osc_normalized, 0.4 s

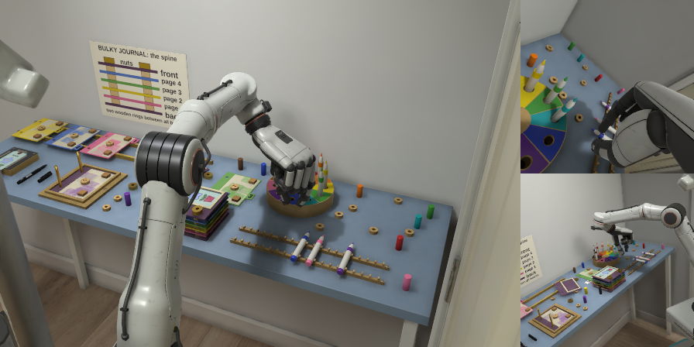R 586 186 96, -11 -14 -98, 35 -93 10, 2, tips 28 48 177, 30 84 178, 8 57 90, -14 54 84, -31 53 78. Base. Camera -168 -559 811, 56 65 -52, 75 -66 0

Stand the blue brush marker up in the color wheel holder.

[-0.035, -0.265, -0.123, -0.126, 0.383, 0.070, 0.98, 0.000, 0.000, 0.000, 0.000, 0.000, 0.000, 0.000, 0.000, 0.000, 0.000, 0.000, 0.000, 0.000, 0.000, 0.000, 0.000, 0.000, 0.000]
